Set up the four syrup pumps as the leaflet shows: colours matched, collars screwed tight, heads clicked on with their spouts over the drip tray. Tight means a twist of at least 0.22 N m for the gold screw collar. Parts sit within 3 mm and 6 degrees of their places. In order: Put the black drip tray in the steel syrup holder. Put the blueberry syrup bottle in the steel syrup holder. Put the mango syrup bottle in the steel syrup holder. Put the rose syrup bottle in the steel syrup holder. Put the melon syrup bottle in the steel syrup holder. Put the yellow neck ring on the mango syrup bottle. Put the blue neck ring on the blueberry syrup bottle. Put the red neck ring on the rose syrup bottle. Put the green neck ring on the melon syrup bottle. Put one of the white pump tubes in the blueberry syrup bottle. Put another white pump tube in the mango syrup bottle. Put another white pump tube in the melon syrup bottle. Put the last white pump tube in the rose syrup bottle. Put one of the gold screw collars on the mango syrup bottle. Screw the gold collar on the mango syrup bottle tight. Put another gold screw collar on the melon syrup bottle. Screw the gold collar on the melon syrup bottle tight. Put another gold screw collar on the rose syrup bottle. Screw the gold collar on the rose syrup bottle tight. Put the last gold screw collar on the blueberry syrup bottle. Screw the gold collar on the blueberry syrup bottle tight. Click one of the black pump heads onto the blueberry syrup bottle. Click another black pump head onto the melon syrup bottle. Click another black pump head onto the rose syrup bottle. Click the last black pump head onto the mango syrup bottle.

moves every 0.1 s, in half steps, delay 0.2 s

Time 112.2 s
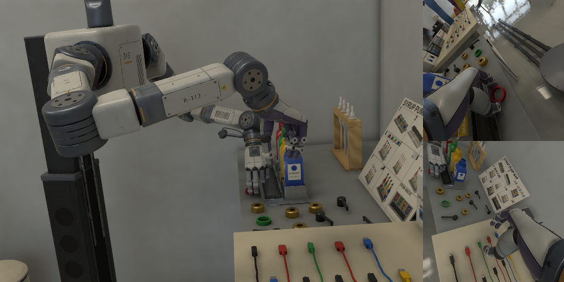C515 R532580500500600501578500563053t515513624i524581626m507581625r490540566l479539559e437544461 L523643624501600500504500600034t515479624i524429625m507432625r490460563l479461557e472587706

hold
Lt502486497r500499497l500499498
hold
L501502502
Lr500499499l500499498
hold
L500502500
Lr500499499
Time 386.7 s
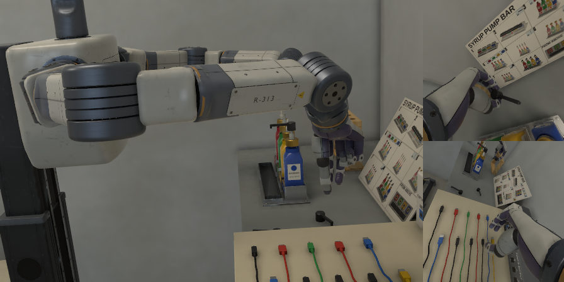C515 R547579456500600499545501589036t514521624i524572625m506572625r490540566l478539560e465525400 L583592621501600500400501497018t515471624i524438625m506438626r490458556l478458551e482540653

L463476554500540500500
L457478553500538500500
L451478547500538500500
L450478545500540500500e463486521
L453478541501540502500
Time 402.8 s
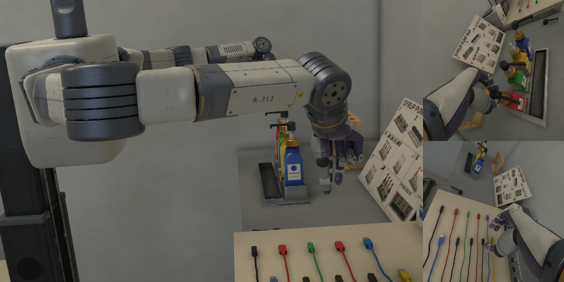C515 R547579456500600499545501589036t514521624i524572625m506572625r490540566l478539560e465525400 L556588674500600500437500578017t514470624i524439625m506437625r490457556l478459551e471540661

L500496500
hold
Lt503477492m500512495
Lt502481494i498509497m500510496
Lt501493498i499503499m500504498
L500494500t500501500i500499500m499499500
Lt500503500i500497500m499497500
L499490498t500504500i500495500m500495500
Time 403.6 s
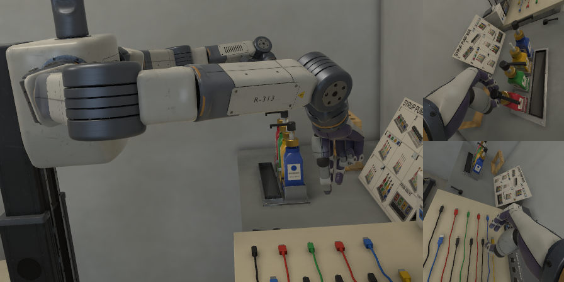C515 R547579456500600499545501589036t514521624i524572625m506572625r490540566l478539560e465524400 L556587674500600500437500578019t514471624i524438625m506436625r490457556l478459551e471539661

L499474498t500515500i500484500m500484500r500502503l501502502
L499458494500502500500t501514500i500483500r500502506l501502505
L493456462500506500500t501510500i500488500r500502506l500501504
L485468427501510502500i500496500r500500503l500500503
L481480401501514502500r500500502l500500502
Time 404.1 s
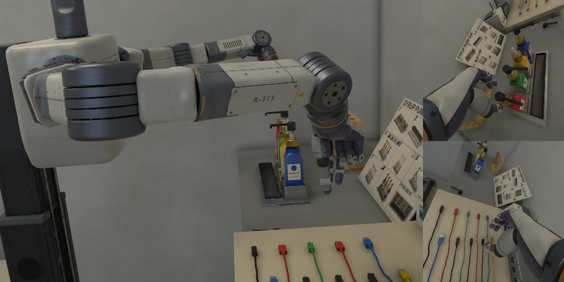C515 R547579456500600499545501589036t514521624i524572625m506572625r490540566l478539560e465524400 L556581673501600500438500578049t514485624i524421625m506421626r490460560l479461554e470538661

L480488392498516501500r500500502
L481496390497514499500l500500502e472494512
L480500388498512501500r500500502
L481500390498512501500r500500502l500500502
L481498390499514498500r500500502
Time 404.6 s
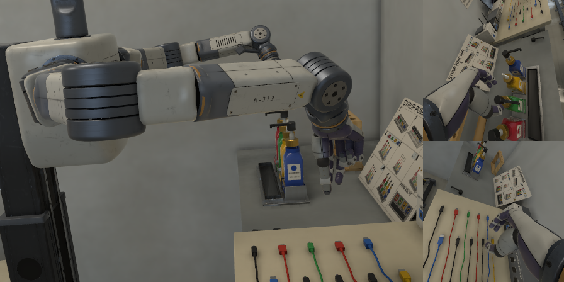C515 R547579456500600499545501589036t514521624i524572625m506572625r490540566l478539560e465524400 L551577646500600501448499585052t515487624i524419625m506419626r490460564l478461557e462537665

L481498390499514498500
L479500391498512501500l501500501
L479500391498512501500
L481500390498512501500e524502490
L481500390498514501500e529500486
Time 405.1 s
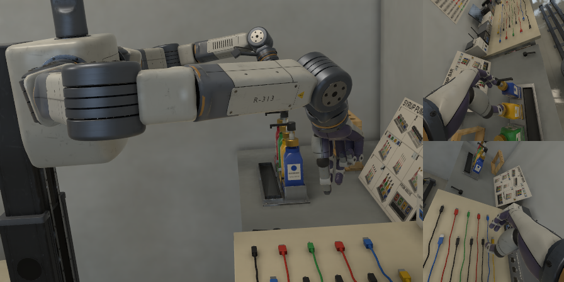C515 R547579456500600499545501589036t514521624i524572625m506572625r490540566l478539560e465524400 L546576617500600501458499591052t515487624i524419625m506419626r490460566l479461559e461537666

L481498390500514500500e538504481
L481500390500512500500e543504478
L482500391500512500500
L481498390498512501500
L480498388497512499500
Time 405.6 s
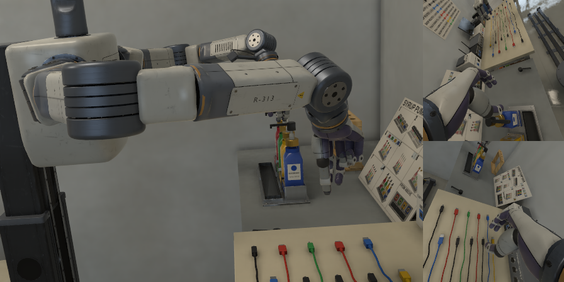C515 R547579456500600499545501589036t514521624i524572625m506572625r490540566l478539560e466524400 L540576588500600501468499595052t515487624i524419625m506419626r490460566l479461560e470538661

L479500391499512498500
L478504389500514500500e559504454
L481516394500516500500e560506446
L483534400500516500500e555514445
L484560413498516501500e544528449
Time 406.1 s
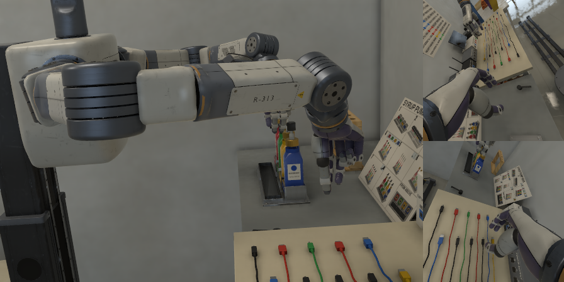C515 R547579456500600499545501589036t514521624i524572625m506572625r490540566l478539560e465524400 L535576562500600501479499598052t515487624i524419625m506419626r490460566l479461560e485540651

L488580432498516501500
L492596458499516498500
L496604479499514498500
L497612492499514498500
L499612498499514498500e495548484
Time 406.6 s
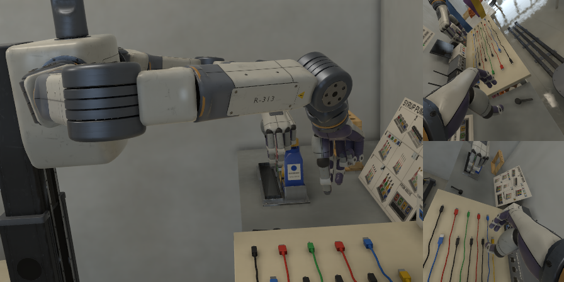C515 R547579456500600499545501589036t514521624i524572625m506572625r490540566l478539560e465525400 L532596541500600501495499600052t515487624i524419625m506419626r490460566l479461560e496548638

L500612500500512500500e494548483
L500606500500512500500e492546484
L500594500500510500500e495544480
L500572500499508498500e495532484
L500542500
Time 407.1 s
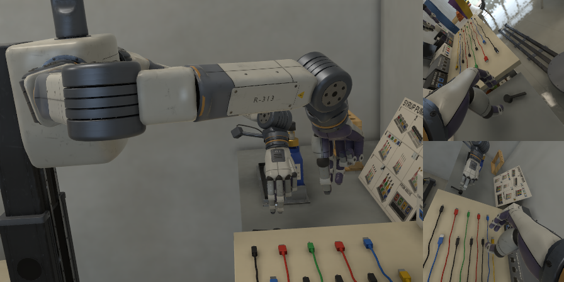C515 R547579456500600499545501589036t514521624i524572625m506572625r490540566l478539560e465524400 L532625541500600500507500600052t515487624i524419625m506419626r490460566l479461560e494561633

hold
L500500500500500500500
hold
Lt500495500i500505500m500505500
L502506499t500488500i500512500m500512500
L502516496t500488500i500512500m500512500
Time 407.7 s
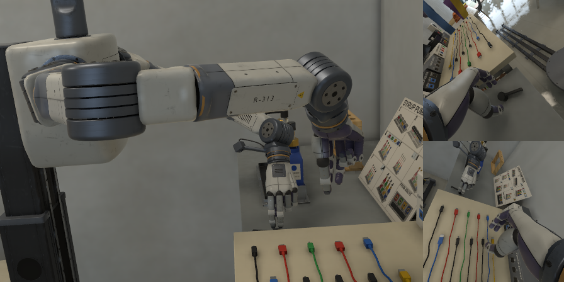C515 R547579456500600499545501589036t514521624i524572625m506572625r490540566l478539560e465524400 L532632541500600500509500600052t515487624i524419625m506419626r490460566l479461560e494566631

L504526495t500489500i500512500m500513500
L504534495t500491500i500512500m500512500
L502536499t500491500i500506500m500506500
L500536500t500497500i499505500m500505499
L499524503i499503499
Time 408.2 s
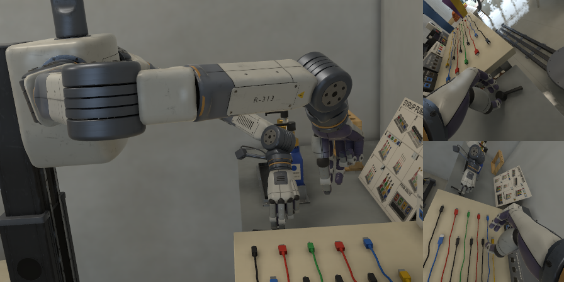C515 R547579456500600499545501589036t514521624i524572625m506572625r490540566l478539560e465524400 L532638540500600500509500600018t515471624i524438626m506438626r490460566l479461560e494568629

L498518501t502492498i499507498m500504498r500500498l500500499
Lt502490497r500500497l500500497
Lt503487497i499508498m500504499
Lt503486496i498509498m500504499r500500497
L500502500t503485496m500505499r500500497l500500498
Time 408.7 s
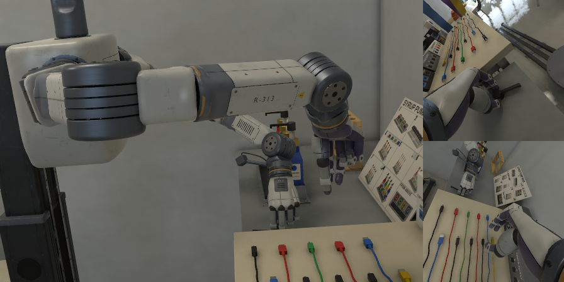C515 R547579456500600499545501589036t514521624i524572625m506572625r490540566l478539560e465524400 L532642540500600500509500600018t514472625i525438626m506441624r490460564l479461558e493571628

Lt503484496i498510497l500499498
hold
Lt503482495i498511497m500505498r500499498l500499498
Lt503481494i498512496m500506497l500499498
L501500502t504480494r500499498l500499498
L503480508t504479493i497513496r499499498l500499498
L503452517
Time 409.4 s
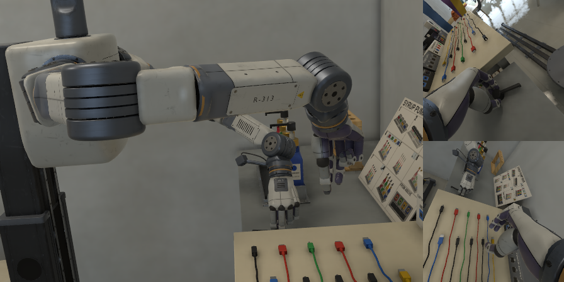C515 R547579456500600499545501589036t514521624i524572625m506572625r490540566l478539560e465524400 L532641540500600500509500600016t514472624i525438626m506442625r490459559l478459554e493571628

L509430537500498500500
L514422560500496500500t503482495r500499498l500500499e490450551
L518420571500494500500t502485496i498513496m500504499
L520422577501494502500t503482495i498514495m500505498
L520426577501496502500t503480494i497515495m500506498
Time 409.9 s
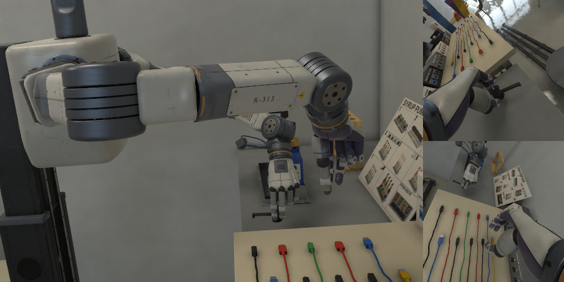C515 R547579456500600499545501589036t514521624i524572625m506572625r490540566l478539560e465524400 L534629547500600500508500600016t515471624i524437627m506442625r490458557l478458552e492564635

L521428579500496500500t503479493m499507497r500499500
L521428579500496500500m499506497
L521426579501496502500
L520426577501496502500
L521428579500496500500e477464528
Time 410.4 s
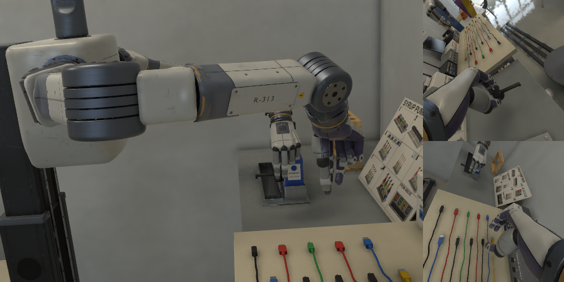C515 R547579456500600499545501589036t514521624i524572625m506572625r490540566l478539560e465524400 L540609568501600500503500600016t515471624i524437626m506443625r490457556l478458551e485553648

L522428581500494500500e478464525
L521426579e482466521
L518428578501496502500e485470517
L521428579501496502500e485472514
L521428579501496502500e494472509
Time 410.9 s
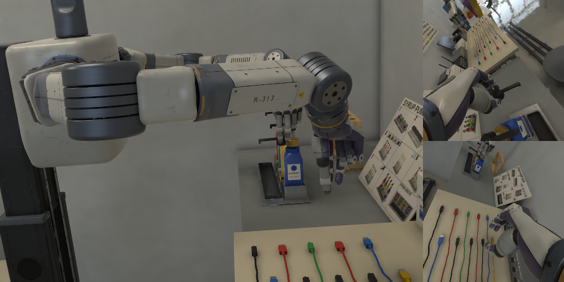C515 R547579456500600499545501589036t514521624i524572625m506572625r490540566l478539560e465524400 L545590588500600500499500600016t515471624i524437626m506443625r490457556l478458551e479544655

L521428579500496500500
L522426581500494500500
L520432582500494500500
L522452588503494501500
L523480587503492501500i498516494m500505498
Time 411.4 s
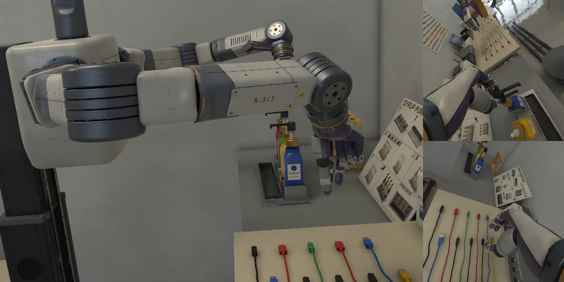C515 R547579456500600499545501589036t514521624i524572625m506572625r490540566l478539560e465525400 L550571609500600499495501600016t515471624i524437626m506443625r490457556l478458551e477537657

L519530568501492502500
L511574545500494500500e493518504
L505586523502496499500e490520506
L503570508502496499500e487514506
L499538498e495510503
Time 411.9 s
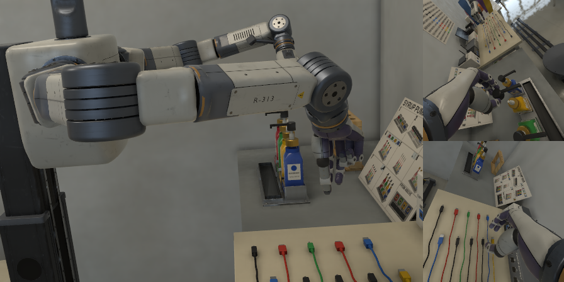C515 R547579456500600499545501589036t514521624i524572625m506572625r490540566l478539560e465525400 L555571628500600500489500599015t514470624i525437626m506443625r490457556l478458551e477537657

L499516498
hold
R500500500
Lt504478493i496517494
L503502501497498502500t504477492
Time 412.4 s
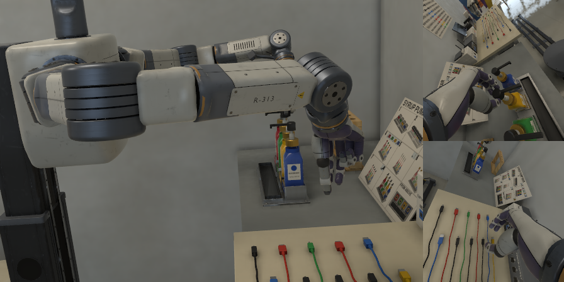C515 R547579456500600499545501589036t514521624i524572625m506572625r490540566l478539560e465524400 L555581629500600500487500599015t514470624i526437626m506443625r490457556l478458551e476539658

L506504501495498503500
L508508502492498503500
L507510503494500501500
L504510502497500502500
L503510501t505478492
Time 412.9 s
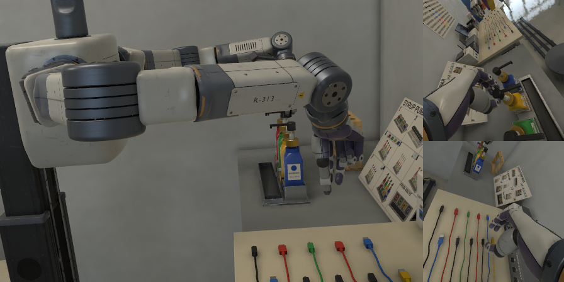C515 R547579456500600499545501589036t514521624i524572625m506572625r490540566l478539560e465524400 L556582629498600496485504599015t514470624i525437626m506443625r490457556l478458551e477540657

L500512500
L500512500
L500512500t505479493m500504498
L500514500
L500516500t504478493i495519493
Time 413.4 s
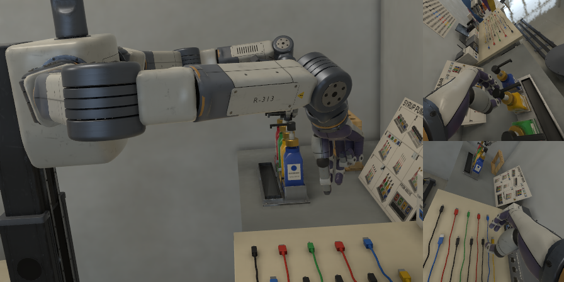C515 R547579456500600499545501589036t514521624i524572625m506572625r490540566l478539560e465524400 L557585629498600495486504599015t515470624i526437626m506443625r490457556l478458551e478541656

L500518500
L501520502
L501522502
L503526501t504476492
L503530501
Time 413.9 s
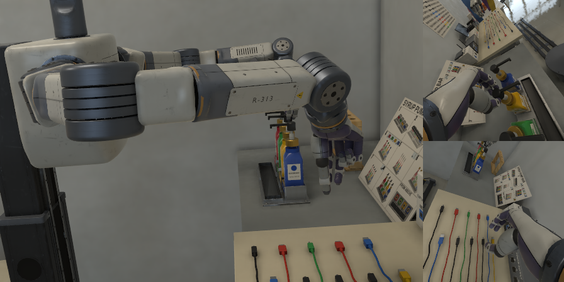C515 R547579456500600499545501589036t514521624i524572625m506572625r490540566l478539560e465524400 L556586629498600495486505599015t516470624i524437626m505443624r490457556l478458551e478542656

L503526501i497520492
L503502501t502476492i498516495m500508496
hold
L503504501
hold
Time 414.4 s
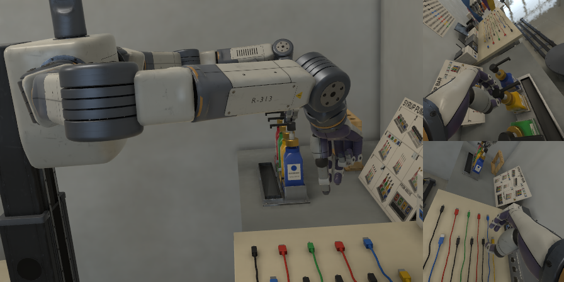C515 R547579456500600499545501589036t514521624i524572625m506572625r490540566l478539560e465525400 L556587629498600496486504599015t516470624i524436626m505444624r490457556l478458551e478542656

hold
hold
L502500499
L502496499t502478492i497517494
hold
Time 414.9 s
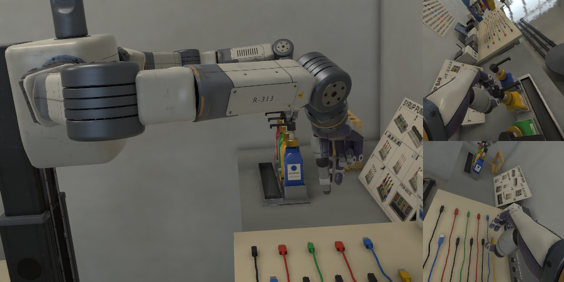C515 R547579456500600499545501589036t514521624i524572625m506572625r490540566l478539560e465525400 L556587629498600495486504599014t516470624i525436627m506444624r490457556l478458551e478542656

Lt501485496i497513496m500504498
L500496500
Lt501484495i497514496
Lt501488497i498510497m500503499
Lt500496499i500503499m500501499
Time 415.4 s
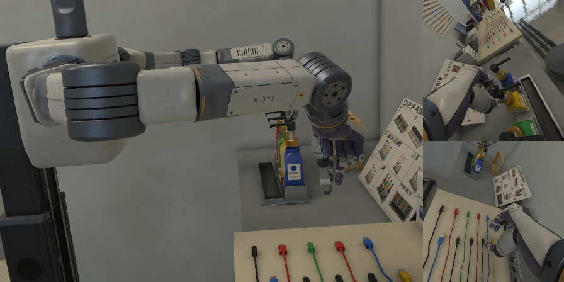C515 R547579456500600499545501589036t514521624i524572625m506572625r490540566l478539560e465525400 L557587629497600495486504599015t516471624i524436626m505444624r490457556l478458551e478542656

L500496500t500501500i500499500m500499500
L500494500t500503500i500497500m500497500
L500490500t500505500i499495500m500495500
L500478500t500516500i500484499m500481501r500502503l501502502
L500460500t500521499i499478498m500477501r500501503l501503503
L500440500t500516500i499483499m501477501r500502506l501502505
L499426498502500499500i499492499
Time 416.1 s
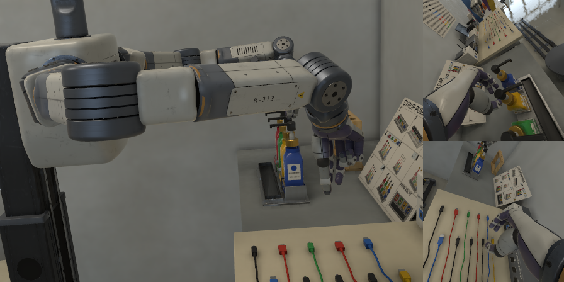C515 R547579456500600499545501589036t514521624i524572625m506572625r490540566l478539560e465524400 L557584629498600495486504599029t516477625i524429627m506436625r490457557l478459551e478542656

L499414498503500498500t499502500i500499500l500500503
L500406500505500497500r500500502e508462497
L500404500r500500502l500500502e511458495
L499410498504500500500r500500502
L499424498r500500502l501500502
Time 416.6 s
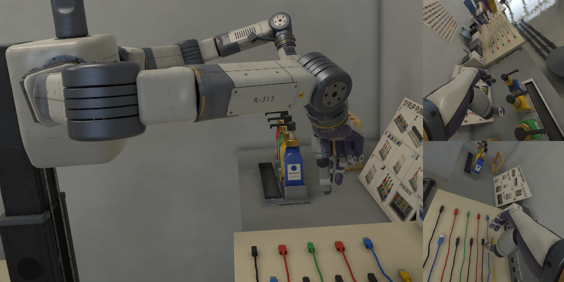C515 R547579456500600499545501589036t514521624i524572625m506572625r490540566l478539560e465525400 L557564629500600497486503599065t515493624i524413625m506414626r490459563l478461557e479535656

L500444500502500499500
L501470502r500501501
hold
L500500500
hold
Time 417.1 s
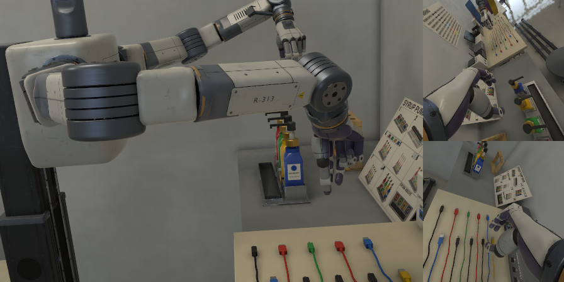C515 R547579456500600499545501589036t514521624i524572625m506572625r490540566l478539560e465524400 L557547629501600499486501599065t515493624i524413625m506413626r490459565l479461559e482528654

L500504500t500495500i500505500m500505500
L500526500
L500550500t500495500i500505500m500505500
L498574501t500497500i500501500m500502499
L497588499501500502500t501489499i500505500m500505499r500499499l500500499
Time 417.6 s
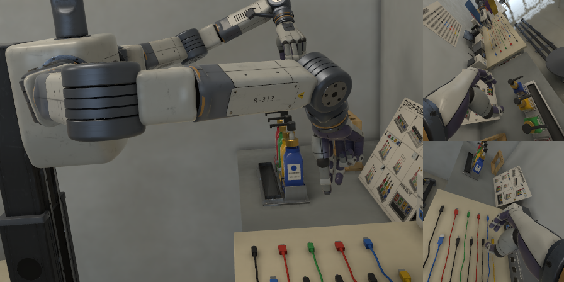C515 R547579456500600499545501589036t514521624i524572625m506572625r490540566l478539560e465524400 L556550629500600500486501599056t515489624i524417625m506418626r490460566l479461559e481528654

L497592499t500496500i500503500m500503500r500499500l500499500e481528512
L499590498t501488498i499508499m500506499r500499498l500499498e486526508
L497576499500502500500t500505500i500499500m500498500r500500501l500500501e492524505
L497556499e495516503
L500530500t499508501m500496501e494510501
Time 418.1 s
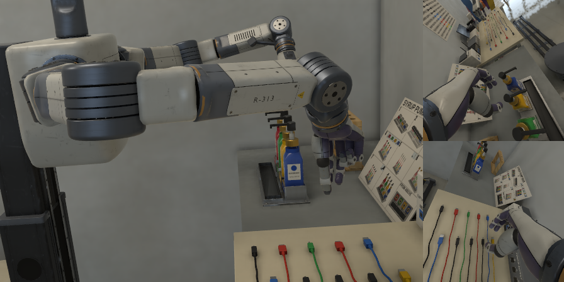C515 R547579456500600499545501589036t514521624i524572625m506572625r490540566l478539560e465524400 L556572629499600500486500599040t516479623i523424625m506424625r490459565l479460558e478536657

L500510500e500506500
Le500502500
hold
L500502500t500493500i500506500m500506500
L500522500t500487500i500512500m500512500
L497542499499500498500t500487500i500512500m500512500
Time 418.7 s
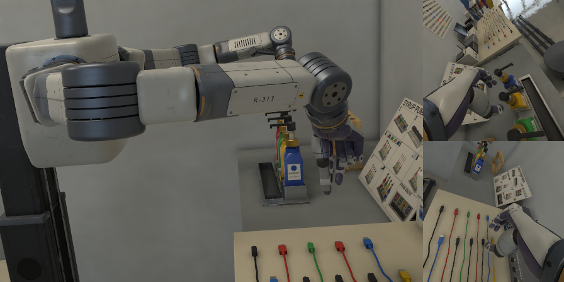C515 R547579456500600499545501589036t514521624i524572625m506572625r490540566l478539560e465524400 L556578629499600500486500599052t515487624i524420625m506420625r490459566l479461560e477539657

L497546499t500489500i500512500m500512500
L500536500t500490500i500511500m500511500
L500520500t500498500i500505500m500506500
Li500502500m500501500
Lt502492497i499504498m500502498r500500499l500500499
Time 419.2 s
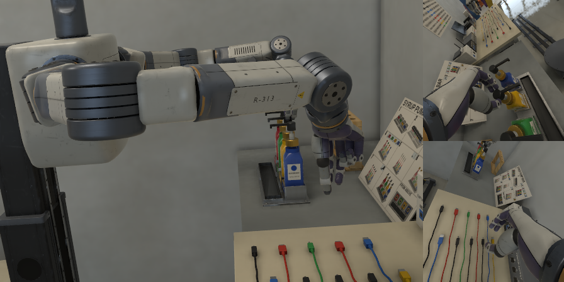C515 R547579456500600499545501589036t514521624i524572625m506572625r490540566l478539560e465524400 L556586629500600500486500599023t515473624i524435626m506434626r490459566l479461560e476542658

Lt502484495i499507497m499505497r500500497l501500497
Lt503479493i498510496m499508496
Lt502484496i498509498m500505498r500500497
Lt502488497i498508498m500503499r500500497l501500497
Li499508498
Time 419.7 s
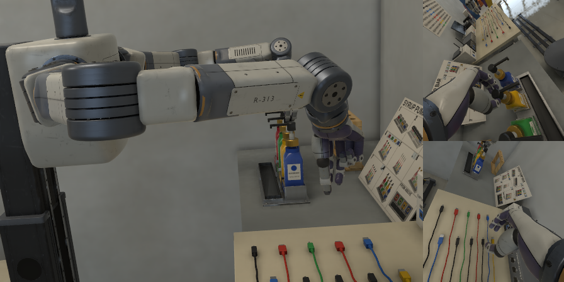C515 R547579456500600499545501589036t514521624i524572625m506572625r490540566l478539560e465524400 L556587629500600500487500599018t514471624i524436625m506439624r490460564l479461558e476542658

Lr500500497
Lr500500497l500500498
hold
hold
L502502499500514500500r499499498l500499498
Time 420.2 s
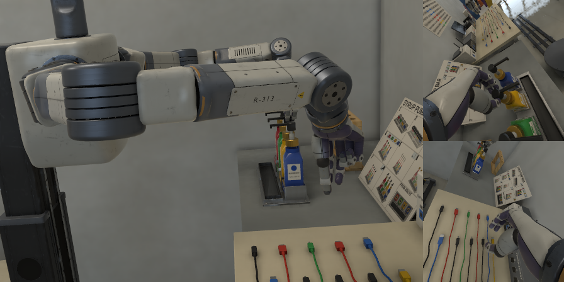C515 R547579456500600499545501589036t514521624i524572625m506572625r490540566l478539560e465524400 L555587629500600500486500599018t514471624i524436626m506439624r491460560l480461554e476542658

L500500500500528500500
L501500497500522500500t502487496i498509497
Lt501488497r500499499l500499499
L500500500t501487496
Lt501488497r500498499
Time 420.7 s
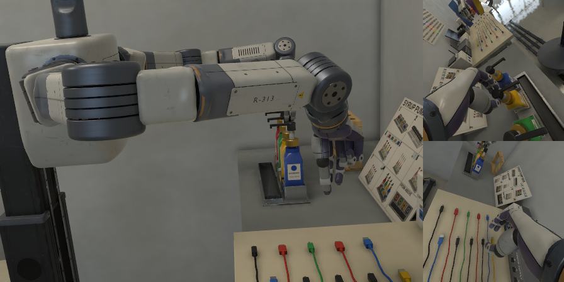C515 R547579456500600499545501589036t514521624i524572625m506572625r490540566l478539560e465524400 L556587629500600499499501600018t515471624i524436626m506440624r490459557l479460552e479542655

Lt501491497i499506498m500502499l500499500
Lt500497500i500502500m500501500r500501500l500500501
L500498500t500501500i500499500m500499500l500501500
Lt500503500i500497500m500497500l500501500
L500494500t500505500i500495500m500494500
L500478500t500517500i500484500m500481501r500501502l500500503
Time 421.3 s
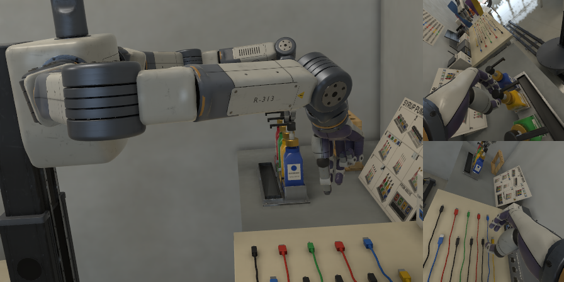C515 R547579456500600499545501589036t514521624i524572625m506572625r490540566l478539560e465524400 L556587629500600500499500600019t515472624i524436626m506440624r490458556l478459551e479542655

L500458500t500520500i500480500m500477501r500501506l501501503
L500438500t500515500l501501506e501470502
L500424500e509466499
L500410500m500497500r500500502l500500504
L499406498r500500502
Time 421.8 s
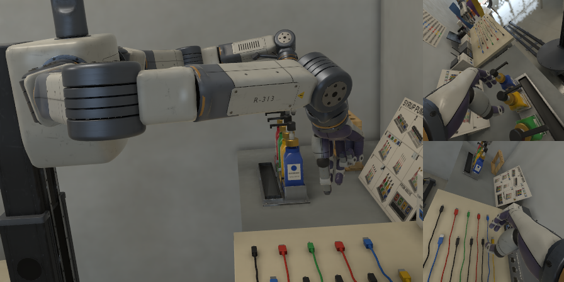C515 R547579456500600499545501589036t514521624i524572625m506572625r490540566l478539560e465524400 L556579629500600500499500600060t515492624i524415626m506416625r490460561l478460555e479539655

L500404500503500501500r500500502l500500502
L500408500r500500502
L502424499r500500502
L500442500
L500470500
